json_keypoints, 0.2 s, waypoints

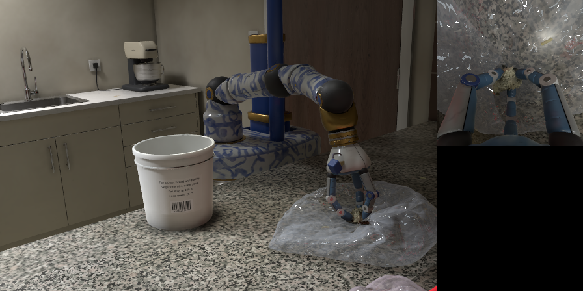R 234 696 19, 3 27 -96, -13 -95 -27, 27, tips 0 -22 147, 17 10 146, -18 13 147. Camera 962 1215 404, -57 -78 -25, -80 60 -5
{"arm": {"points": [230.2, 663.3, 134.2, 236.6, 718.4, 25.2, 230.7, 673.7, 12.3], "thumb": [0.0, -22.2, 147.5], "index": [17.2, 9.6, 145.8], "middle": [-18.1, 13.5, 146.7]}}

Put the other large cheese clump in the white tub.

{"arm": {"points": [230.1, 663.8, 132.7, 236.5, 717.2, 23.2, 231.0, 676.0, 11.4], "thumb": [0.0, -18.4, 146.1], "index": [17.1, 9.4, 145.8], "middle": [-18.1, 10.5, 146.7]}}
